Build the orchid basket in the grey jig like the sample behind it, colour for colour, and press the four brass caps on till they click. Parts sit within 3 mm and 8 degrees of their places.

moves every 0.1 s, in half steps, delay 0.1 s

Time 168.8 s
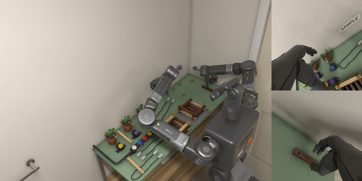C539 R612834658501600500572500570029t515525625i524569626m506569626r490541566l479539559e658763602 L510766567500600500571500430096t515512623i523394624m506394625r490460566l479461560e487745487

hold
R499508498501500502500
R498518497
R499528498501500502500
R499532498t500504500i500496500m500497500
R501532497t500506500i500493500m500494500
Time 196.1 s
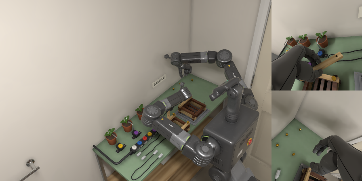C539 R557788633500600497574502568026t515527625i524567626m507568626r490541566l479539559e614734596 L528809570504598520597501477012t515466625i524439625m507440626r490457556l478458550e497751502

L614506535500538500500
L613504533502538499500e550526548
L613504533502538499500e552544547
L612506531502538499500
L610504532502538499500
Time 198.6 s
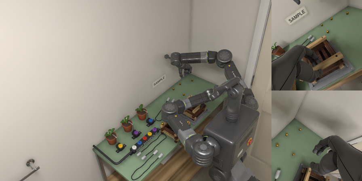C539 R557788633500600497574502568026t515527625i524567626m507568626r490541566l479539559e614734596 L578822585513599511568500426012t516466624i524439625m507440626r490457556l478458550e520770520

hold
L499508498
L499520498t500493498i500502500m499504498e503528501
L501522497t500498500i500501500m500501500e499536498
L500516496t500501500i500499500m500499500e502534499
Lt500501500m500499500e502526499
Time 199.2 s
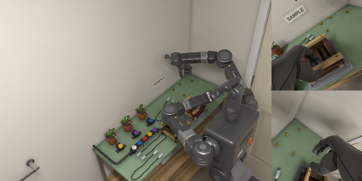C539 R557788633500600497574502568026t515527625i524567626m507568626r490541566l479539559e614734596 L578825585513598511567499426014t516467625i524438625m507439626r490457556l478458550e520774520

L500504496t500502500i500498500m500498500
Lt500502500i500498500m500498500
hold
Lt500502500m500498500r500500503l500501503
Li500501500r500501504
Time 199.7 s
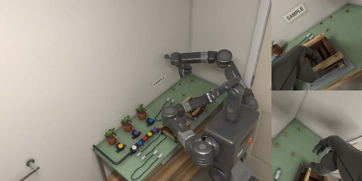C539 R557788633500600497574502568026t515527625i524567626m507568626r490541566l479539559e614734596 L578826585513599511568500426019t515470625i524436625m507437626r490457556l478458551e520777520

Li500501500m500499499r500502507l501502506
R502504503 L499490498l501501503
R503518514502498499500 L499480498i500499501r500500504
R507540528 L501470497t500505500i500494500m500495500r500500502l500500502
R509562541503496501500 L501464497t500510500i500490500m500490500r500500502l500500503
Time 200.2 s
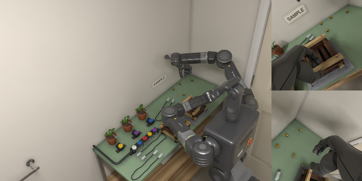C539 R557790635501600497573501568026t515527625i524567626m507568626r490541566l479539559e614735597 L577824585513598511568500426021t515471625i524436626m507435625r490459563l479460556e520776520

R510578547503496501500 L489464488l500500502
R510590542503496501500e500542516 L467472470r500500502l500500502
R508598530503496501500e499544514 L442478450i500498500
R505602520e493548513 L420480432e418470452
R501600511503498501500e491550512 L411482424l501500500e408464439
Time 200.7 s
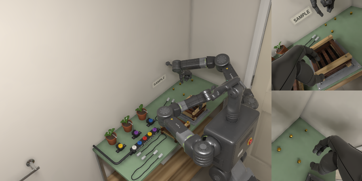C539 R560812646500600499571501570026t515527625i524567626m507568626r490541566l479539559e614745600 L570817579513598512568500426040t515480625i524426625m507426625r490459566l478461559e513773517

R502594503e493556511 L407480421e412472430
R502580499e497558511 L408482423e415488422
R502560499 L408482423e416492412
R502534499 L408482423e424490405
R501514497 L407482421
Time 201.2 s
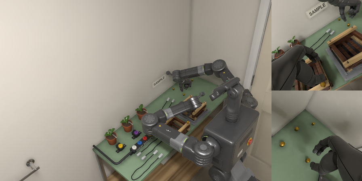C539 R560833647500600500571500571026t515527625i524567626m507568626r490541566l479539559e612758603 L547813560513598512568500426040t515481625i524426625m507426625r490459566l479461559e491768498

R500500496 L410480422
L407482421
L411482424
L413484427
L425484437
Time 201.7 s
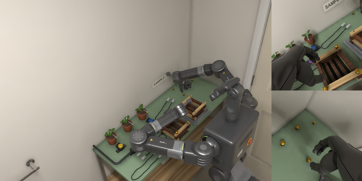C539 R560834647500600500571500571026t515527625i524567626m507568626r490541566l479539559e612759603 L522809540513598512568500426040t515481625i524426625m507426625r490459566l479461559e473767463

L446488453
L468492472
L488496486
L498498497
hold
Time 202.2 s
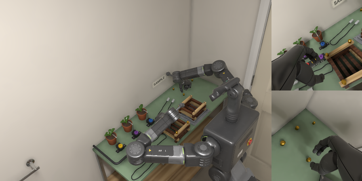C539 R560834647500600500571500571026t515527625i524567626m507568626r490541566l479539559e612759603 L514807533513598511568500426040t515481625i524426625m507426625r490459566l479461559e471768451

hold
hold
hold
R501496497
R500496496
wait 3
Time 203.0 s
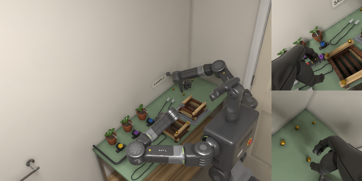C539 R560834647500600500571500571026t515527625i524567626m507568626r490541566l479539559e612758603 L514807533513598511568500426040t515481625i524426625m507426625r490459566l479461559e471768451

R500508500
R501520502
R501532502
R500534500t500504500i500495500m499496500
R500532500t500506500i500493500m499494500
R502526499t500506500i500492500m500494500
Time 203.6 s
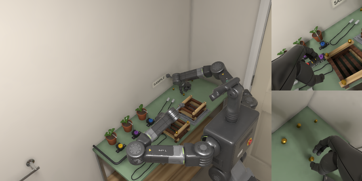C539 R559840647500600500571500571022t515528625i524565626m506566626r490541566l479539559e610763603 L514807533513598511568500426040t515481625i524426625m507426625r490459566l479461559e471768451

R502516499t500505499i500492499m500494499
R501508497t500505499i500492499m500494499
R501502497t500504500i500493500m500494500
Rt500499500i500499500m500499500
Rt500504499i499499499m500499499r500500499
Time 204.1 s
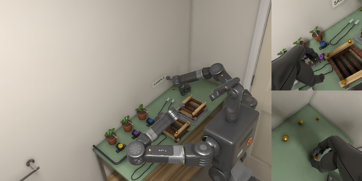C539 R559843647500600500571500571007t515534625i524555626m506558626r490541566l479539559e610764603 L514807533513598511568500426040t515481625i524426625m507426625r490459566l479461559e471768451

Rt501509497i498497498m500497498r500500497l500500498
Rt501512496i499496498m500496498l501500497
Rt501510497r500500497
Rt501510497i499494498m500494498r500500497l501501497
R502496499t500509497i499495498
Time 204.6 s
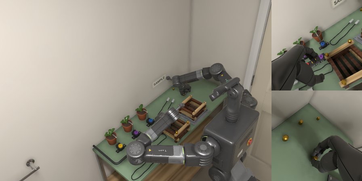C539 R559844647500600500571500571006t516535624i524555625m506558625r491541563l479539557e610764603 L514807533513598511568499426040t515481625i524426625m507426625r490459566l479461559e471768451

R502492499t500509498m500495498r499500497l500500498
R501480497t500508498r499500497l500500498
R501462490i499496499l500500498
R508446470i499497499r500501497l500501498
R516438447l500501498e533454502 Le500498500
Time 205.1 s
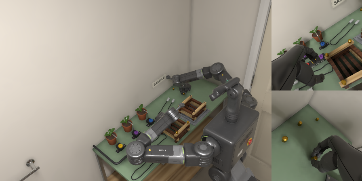C539 R560839646500600500571500571006t515535624i524554625m507558625r490540559l479540553e612761604 L514807533513598511568499426040t515481625i524426625m507426625r490459566l479461559e471768451

R520430429
R523426423r500501499l500501499
R522426421499500498500
R521426424
R520430429r500501499e526460492
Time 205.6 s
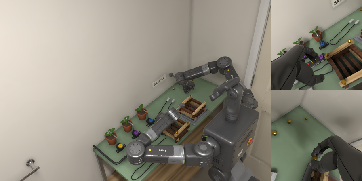C539 R564824631500600500570500571006t515535624i524554625m507558625r490542557l478542551e620752604 L514807533513598511568499426040t515481625i524426625m507426625r490459566l479461559e471768451

R519440436e518464492
R512472456
R505504476
R502516492
hold
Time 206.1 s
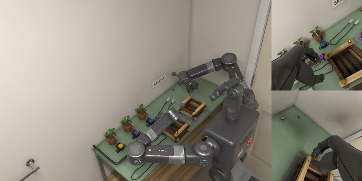C539 R567815618500600500570500571006t515535624i524554625m507558625r490543556l478542551e624746603 L514807533513598511568500426040t515481625i524426625m507426625r490459566l479461559e471768451

hold
hold
R498504501496500498500
R495510503491500496500
R495514503
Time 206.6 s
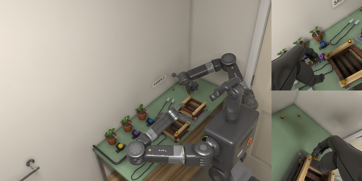C539 R567816618502600498570500571006t515535624i524554625m507558625r490543556l478542551e623747603 L514807533513598511568500426040t515481625i524426625m507426625r490459566l479461559e471767451

R497512499
R503512498
R508510498
R506510499
R502508499
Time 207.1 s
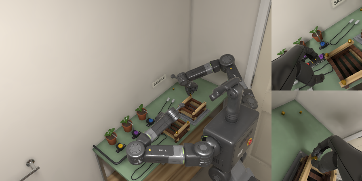C539 R567820618502600496570501571006t515535624i524554625m507558625r490543556l478542551e623748603 L514807533513598511568499426040t515481625i524426625m507426625r490459566l479461559e471767451

R499504498
hold
hold
hold
R502498499t501504499i500499500m500498499
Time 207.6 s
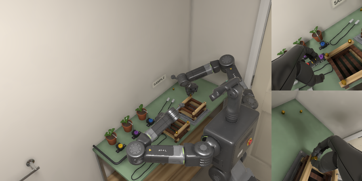C539 R567821618502600496570502571006t515535624i524554625m507558625r490543556l478542551e623749603 L514807533513598511568499426040t515481625i524426625m507426625r490459566l479461559e471767451

R502500499t499500500i500499500m500499500
Rt500499500i500501500m500501500
Rt500498500i500502500m500502500
Rt500498500i500503500m500503500
R501494497t500497500i500503500m500503500
